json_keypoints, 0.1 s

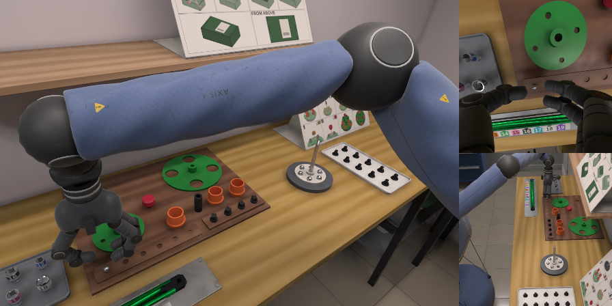R 703 351 49, -1 0 -100, -10 -99 1, 27, tips 0 -26 158, 15 24 160, -15 24 160. Base. Camera 262 327 574, 71 -43 -55, -48 -87 6
{"arm": {"points": [704.3, 351.3, 169.0, 705.8, 374.2, 48.9, 700.8, 327.1, 49.1], "thumb": [0.0, -25.7, 158.1], "index": [15.2, 24.0, 159.9], "middle": [-15.2, 24.4, 160.0]}, "base": [0.0, 0.0, 0.000]}

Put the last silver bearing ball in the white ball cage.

{"arm": {"points": [704.4, 351.5, 163.2, 705.7, 373.6, 43.1, 701.0, 328.6, 43.3], "thumb": [0.0, -22.7, 158.2], "index": [15.2, 21.5, 159.9], "middle": [-15.2, 21.8, 160.0]}}
